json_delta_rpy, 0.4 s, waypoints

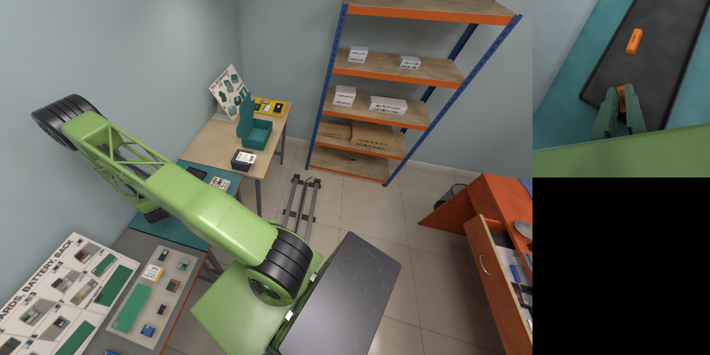R 793 4 16, 59 -43 -68, -59 -81 0, 13. Base. Camera -12 137 992, 40 -48 -78, -77 -64 0

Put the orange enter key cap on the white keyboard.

{"arm": {"position": {"x": -5.0, "y": -3.8, "z": 36.1}, "rotation": {"roll": 9.0, "pitch": 0.0, "yaw": -8.5}, "grip": 0.09}, "base": {"forward": 0.0, "left": 0.1, "turn_left": 0.0}}
